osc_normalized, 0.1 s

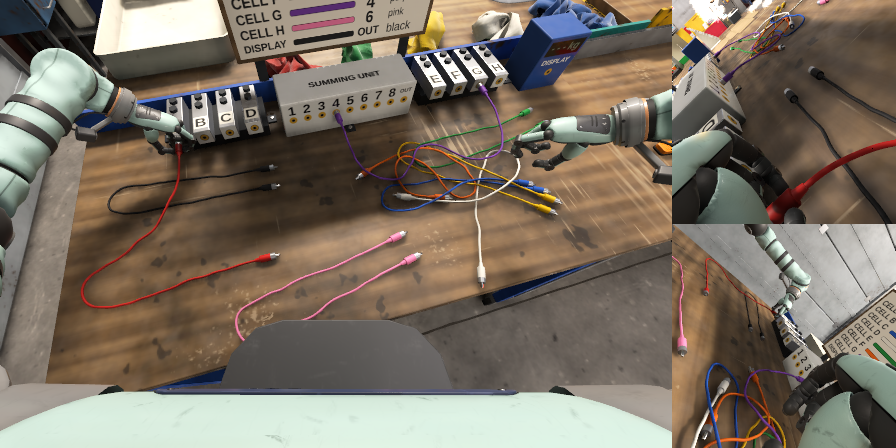R 430 -321 143, 9 28 -96, 28 91 30, 13, tips 14 21 90, 14 58 92, 5 36 62. L 538 342 42, -8 -2 -100, -25 97 0, 7, tips 16 -25 90, 15 -52 92, 5 -38 53. Base. Head 0 57. Camera 110 0 529, 46 0 -89, 0 -100 0

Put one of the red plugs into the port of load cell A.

[0.000, 0.000, 0.000, 0.000, 0.000, 0.000, 0.67, 0.000, 0.000, 0.000, 0.000, 0.000, 0.000, 0.000, 0.000, 0.000, 0.000, 0.000, 0.000, 0.000, 0.000, 0.000, 0.72, 0.003, -0.008, 0.000, 0.000, 0.000, 0.000, 0.000, 0.000, 0.007, 0.000, 0.000, 0.000, 0.000, 0.000]
